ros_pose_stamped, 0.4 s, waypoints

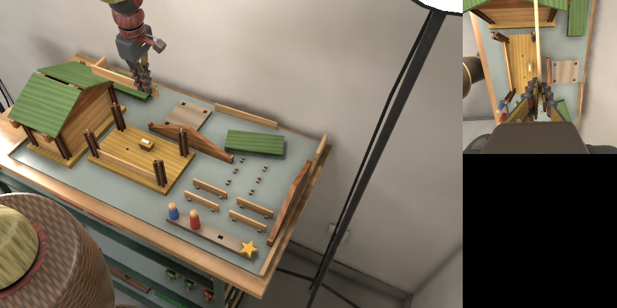R 570 199 272, 3 1 -100, 96 28 4, 5. Base. Camera 95 -572 1025, 47 43 -77, 68 -73 0
pose: {position: {x: 0.5704, y: 0.1988, z: 0.2718}, orientation: {x: 0.601, y: 0.799, z: 0.016, w: 0.009}}
gripper: {position: 0.0051}
base: {forward: 0.0000, left: 0.0000, turn_left: 0.000}

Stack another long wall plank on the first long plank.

pose: {position: {x: 0.4952, y: 0.1322, z: 0.2578}, orientation: {x: 0.596, y: 0.802, z: 0.021, w: 0.018}}
gripper: {position: 0.0000}
base: {forward: -0.0004, left: -0.0001, turn_left: 0.000}
